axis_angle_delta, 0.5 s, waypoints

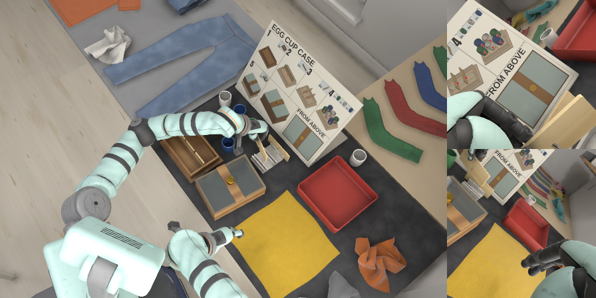R 405 9 198, 0 0 -100, 100 0 0, 81, tips 13 -10 103, 18 89 104, 3 90 105. L 672 264 123, 8 0 -100, -99 6 -8, 0, tips 12 -33 104, 18 -44 105, 3 -45 105. Base. Camera 312 -190 1228, 20 39 -90, 89 -46 0

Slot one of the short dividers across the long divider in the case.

right rotation: 0.56 -0.78 -0.27 0.1
left position: -4.4 2.2 0.2; rotation: -0.01 0.02 -1.00 19.7; thumb: 0.5 -2.5 -1.2; index: -0.3 1.8 -0.9; middle: 0.1 0.8 -0.4
